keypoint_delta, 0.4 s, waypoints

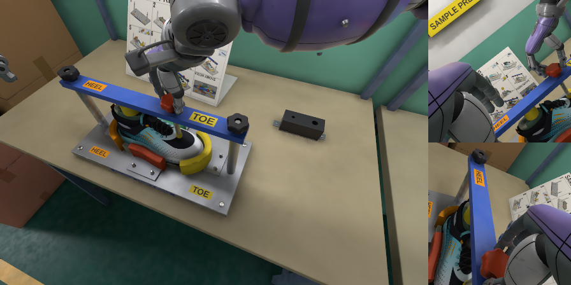R -85 270 296, 1 100 0, -62 1 79, 37, tips 16 22 124, 21 75 126, 3 73 125, -12 67 121. L -310 175 207, 19 94 28, -54 34 -77, 55, tips 15 -12 125, 21 -82 126, 4 -82 125, -13 -82 122. Base. Head 0 54. Camera 492, 0 81 58, 100 0 0

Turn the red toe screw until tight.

R500499501455500506543500498t504542482i499471491m501485495r500499500 L500500501502499502497502496t500500500i499499500m500499500r500500500 B500500500
